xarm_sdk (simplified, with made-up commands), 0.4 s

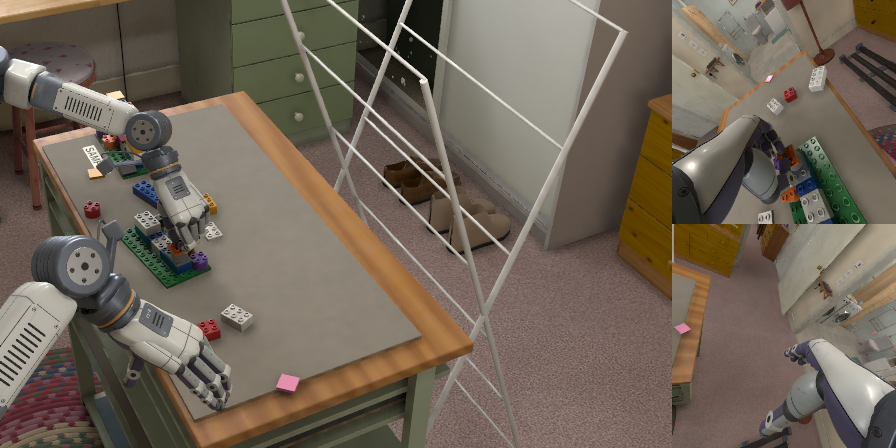R 613 -108 296, 0 0 -100, 100 0 0, 96, tips 15 -12 123, 21 106 124, 4 106 125, -13 107 122, -28 104 102. L 486 440 65, 1 0 -100, -69 72 -1, 1, tips 17 -35 105, 19 -58 106, 6 -43 74, -10 -41 66, -21 -39 60. Base. Camera 855 -947 1214, -5 79 -61, 100 9 4
right.set_servo_cartesian([613.3, -108.1, 295.6, 179.9, -0.1, 90.0])
right.set_gripper_position(850)
right.move_thumb(15.0, -12.0, 123.1)
right.move_index(21.1, 105.6, 124.2)
right.move_middle(4.0, 106.3, 125.3)
right.move_ring(-12.5, 106.7, 121.6)
right.move_little(-28.1, 104.3, 102.2)
left.set_servo_cartesian([486.4, 439.8, 64.5, -179.5, 0.6, -136.3])
left.set_gripper_position(11)
left.move_thumb(17.4, -34.6, 105.1)
left.move_index(18.6, -58.4, 105.8)
left.move_middle(6.4, -43.3, 74.3)
left.move_ring(-9.6, -40.5, 66.3)
left.move_little(-21.2, -39.0, 59.8)
base.move(0.0, 0.0, 0.0)

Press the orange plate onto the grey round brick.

right.set_servo_cartesian([615.5, -106.8, 294.8, 180.0, 0.0, 90.0])
left.set_servo_cartesian([486.3, 440.1, 65.4, -180.0, 0.3, -136.5])
left.set_gripper_position(177)
left.move_thumb(17.5, -23.0, 110.5)
left.move_index(15.4, -73.4, 111.3)
left.move_middle(6.4, -43.3, 74.1)
left.move_ring(-9.6, -40.6, 66.4)
left.move_little(-20.6, -39.1, 59.8)
